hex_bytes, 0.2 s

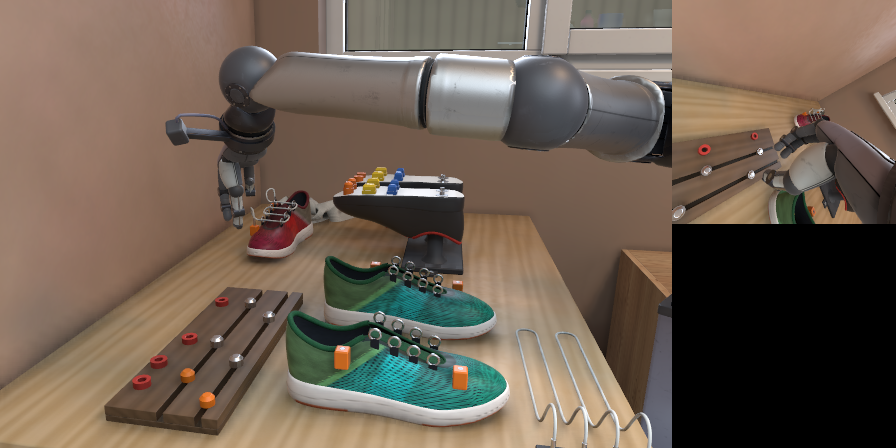R -134 186 711, 0 100 1, -32 0 95, 26, tips 12 20 105, 20 59 105, 5 59 105, -8 34 55. Base. Camera 382, 0 27 96, 100 0 0

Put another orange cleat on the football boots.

9AB6639817E680C632AC2800800800800800800800800800800800800800800800
